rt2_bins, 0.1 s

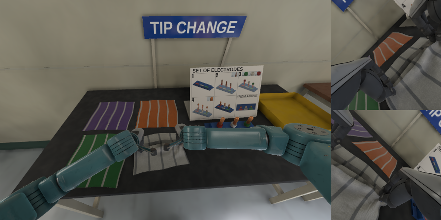R 471 -66 39, 3 0 -100, 100 6 3, 0, tips 13 34 123, 21 43 123, 4 45 125. L 447 112 38, 3 0 -100, -100 -6 -3, 0, tips 16 -22 124, 19 -35 119, 5 -35 119. Base. Head 0 43. Camera 155 0 537, 73 0 -68, 0 -100 0

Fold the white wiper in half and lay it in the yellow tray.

0 129 128 129 128 130 128 255 128 128 129 128 128 128 128 128 128 129 128 129 128 132 128 255 127 128 129 128 128 128 128 128 128 128 128 128 128 128
